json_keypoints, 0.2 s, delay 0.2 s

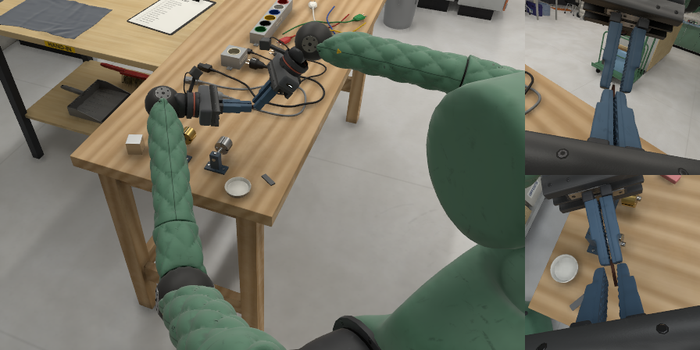R 910 -81 176, 17 60 -78, 96 -26 0, 12. L 919 -52 165, -26 -96 -15, -97 26 0, 2. Camera -65 320 951, 66 -28 -70, -39 -92 0
{"right": {"points": [889.5, -153.3, 269.6, 894.1, -76.4, 176.1, 925.2, -84.9, 176.2]}, "left": {"points": [949.4, 62.8, 182.9, 908.1, -49.0, 165.4, 929.3, -54.7, 165.4]}}

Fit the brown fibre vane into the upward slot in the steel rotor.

{"right": {"points": [890.2, -152.0, 272.1, 900.5, -77.5, 178.1, 920.0, -82.8, 178.2]}, "left": {"points": [949.1, 62.8, 183.1, 908.7, -49.3, 165.6, 928.1, -54.5, 165.7]}}
